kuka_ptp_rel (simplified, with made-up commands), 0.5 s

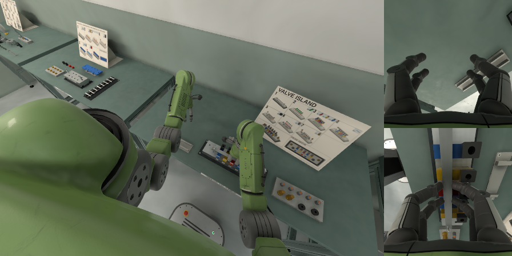R joints -28 -2 41 75 118 149 147, 455 2 85, 1 0 -100, 100 1 1, 14, tips 18 -16 147, 18 14 146, -18 14 147, -18 -16 146. L joints 19 23 27 59 126 140 148, 573 365 100, 0 0 -100, -76 -65 0, 85, tips 18 50 146, 18 -51 147, -18 -50 147, -18 50 147. Torso joints 789. Base. Camera 96 39 775, 49 29 -82, 52 -86 0

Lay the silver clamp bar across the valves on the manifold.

R: GRIP(28.6)
R: SET_thumb({thumb_x 0.7, thumb_y -10.6, thumb_z 0.4})
R: SET_index({index_x 0.0, index_y 11.2, index_z 0.4})
R: SET_middle({middle_x 0.0, middle_y 13.2, middle_z 0.5})
R: SET_ring({ring_x 0.0, ring_y -11.5, ring_z 0.6})
L: PTP_REL {A1 0.00, A2 0.05, A3 -0.05, A4 -0.04, A5 0.03, A6 -0.04, A7 0.03}
L: GRIP(85.3)
